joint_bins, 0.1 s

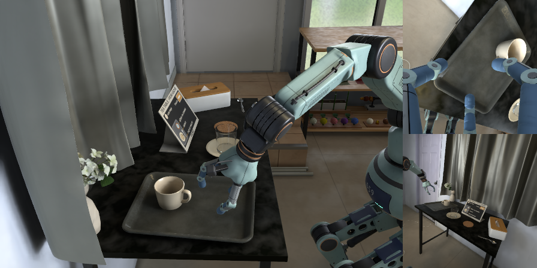R joints -29 35 61 -33 63 132, 631 225 162, 39 -24 -89, -8 -97 23, 75, tips 0 -46 146, 40 23 146, -39 23 146. Torso joints 115. Base. Camera 760 923 725, -11 -87 -49, -99 15 -3

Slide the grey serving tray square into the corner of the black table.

127 126 130 127 128 129 136 128 128 128 128 128 128 128 128 128 121 128 128 128
